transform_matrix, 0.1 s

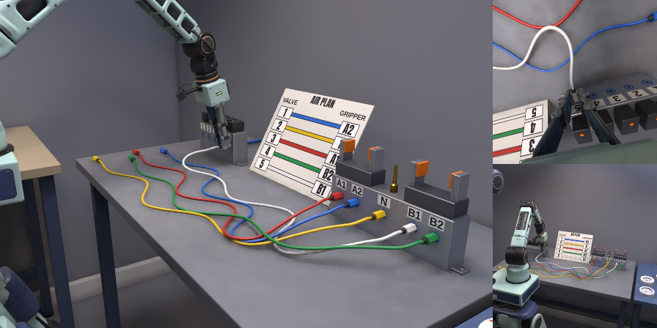R 655 137 72, 24 0 -97, 0 100 0, 15. Base. Camera 19 -992 422, 51 80 -31, 84 -54 0
matrix: -0.971 -0.005 0.238 0.655 -0.005 1.000 0.000 0.137 -0.238 -0.001 -0.971 0.072; gripper: 0.015
base: 0.000 0.000 0.000

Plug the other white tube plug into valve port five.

matrix: -0.966 -0.006 0.260 0.665 -0.005 1.000 0.002 0.137 -0.260 0.001 -0.966 0.072; gripper: 0.000
